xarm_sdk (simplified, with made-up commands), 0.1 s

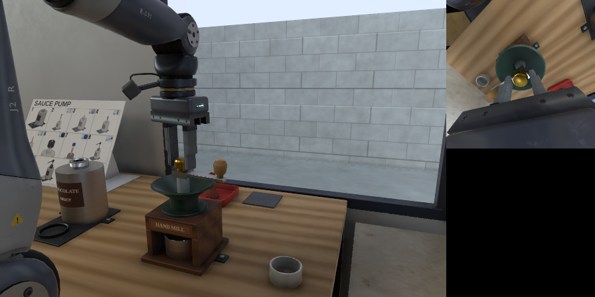R 426 40 991, 0 0 -100, 20 98 0, 37. Camera -46 -337 1157, 83 50 -23, 51 -86 -2
arm.set_servo_cartesian([426.4, 40.3, 990.6, 179.9, 0.2, 168.4])
arm.set_gripper_position(289)

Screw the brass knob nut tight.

arm.set_servo_cartesian([425.9, 40.3, 990.2, 180.0, 0.1, 194.0])
